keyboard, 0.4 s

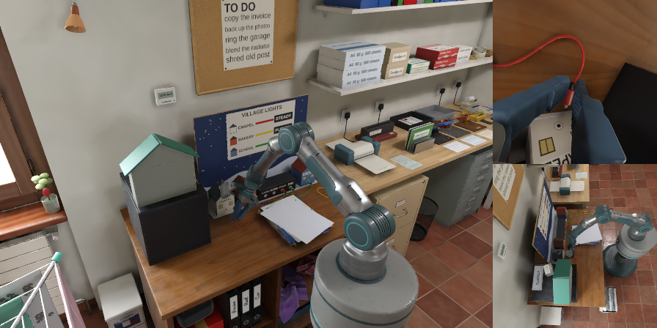R -68 1060 1299, -43 88 -20, -76 -47 -46, 10. Base. Camera 1106, 0 50 86, 100 1 0

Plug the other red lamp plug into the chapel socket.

> a13 f3 w23 e1 x3
